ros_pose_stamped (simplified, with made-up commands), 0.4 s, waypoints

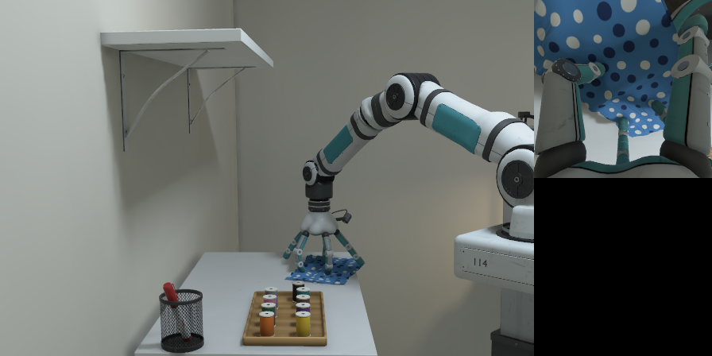R -64 -668 965, 0 0 -100, 88 47 0, 97, tips 0 -54 146, 105 -34 136, 34 47 147, -34 47 146, -107 -35 134. Camera 1167 538 1410, -65 -75 -12, -75 66 -2
pose: {position: {x: -0.0636, y: -0.6684, z: 0.9653}, orientation: {x: 0.513, y: 0.858, z: 0.002, w: 0.000}}
gripper: {position: 0.0972}
thumb: {thumb_x: 0.0000, thumb_y: -0.0542, thumb_z: 0.1464}
index: {index_x: 0.1049, index_y: -0.0341, index_z: 0.1362}
middle: {middle_x: 0.0345, middle_y: 0.0468, middle_z: 0.1465}
ring: {ring_x: -0.0337, ring_y: 0.0466, ring_z: 0.1463}
little: {little_x: -0.1071, little_y: -0.0347, little_z: 0.1338}

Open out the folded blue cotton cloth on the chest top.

pose: {position: {x: -0.0586, y: -0.6706, z: 0.9641}, orientation: {x: 0.534, y: 0.845, z: -0.001, w: 0.001}}
gripper: {position: 0.1238}
thumb: {thumb_x: 0.0000, thumb_y: -0.0676, thumb_z: 0.1469}
index: {index_x: 0.1129, index_y: -0.0369, index_z: 0.1295}
middle: {middle_x: 0.0416, middle_y: 0.0577, middle_z: 0.1467}
ring: {ring_x: -0.0418, ring_y: 0.0576, ring_z: 0.1464}
little: {little_x: -0.1131, little_y: -0.0367, little_z: 0.1288}
